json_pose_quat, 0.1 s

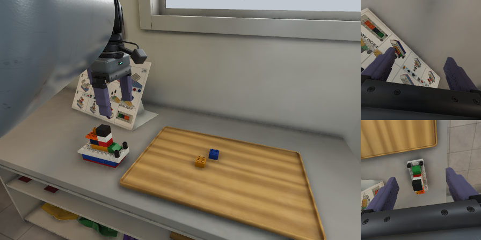R 344 -85 235, 0 0 -100, -91 40 0, 90. L 631 113 209, 0 0 -100, 0 100 0, 94. Base. Camera -158 -197 451, 87 -10 -47, -11 -99 2
{"right": {"position": [0.344, -0.085, 0.235], "rotation": [0.001, -0.546, 0.838, 0.000], "gripper": 0.090}, "left": {"position": [0.631, 0.113, 0.209], "rotation": [0.000, 0.000, 1.000, 0.000], "gripper": 0.094}, "base": [0.000, 0.000, 0.000]}

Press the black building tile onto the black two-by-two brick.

{"done": true}
